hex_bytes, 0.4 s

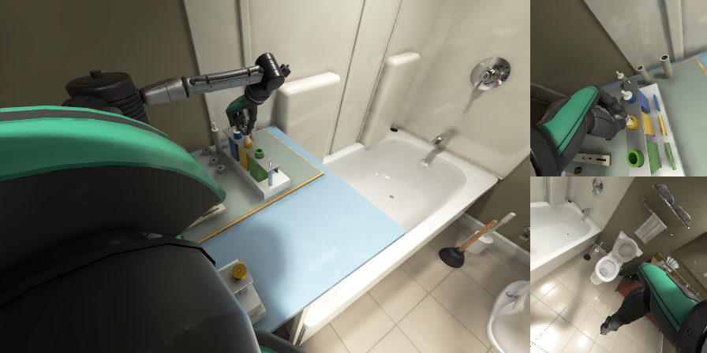R 584 46 -138, 0 100 0, 76 0 65, 96, tips 15 -12 123, 21 106 124, 4 106 125, -13 107 122, -28 104 102. L -70 361 606, 0 100 0, 82 0 -57, 0, tips 15 -39 124, 24 -52 125, 6 -52 125, -10 -41 60, -22 -40 55. Base. Head 50 42. Camera 558, -2 69 73, 100 2 0

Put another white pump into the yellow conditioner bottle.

8008008008008008000008008008008008008008008008008008008008008008008038068F8800800800FFF800800800800800800800800800800800800800800800800800800800800
